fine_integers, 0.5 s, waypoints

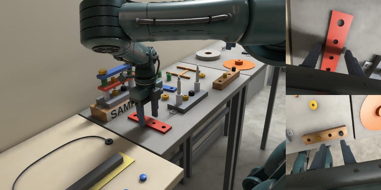R 348 -270 151, 0 0 -100, -1 -100 0, 33. L 407 208 23, 0 0 -100, 0 -100 0, 56. Base. Camera -59 717 456, 61 -65 -45, -75 -66 -7
34781,-27024,15109,31412,-122,34,3316,40663,20767,2332,31413,-3,36,5606,0,0,0

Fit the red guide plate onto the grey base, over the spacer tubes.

34780,-27026,15109,31410,-123,31,3372,40604,20775,1332,31409,-9,42,5606,3,-3,-1
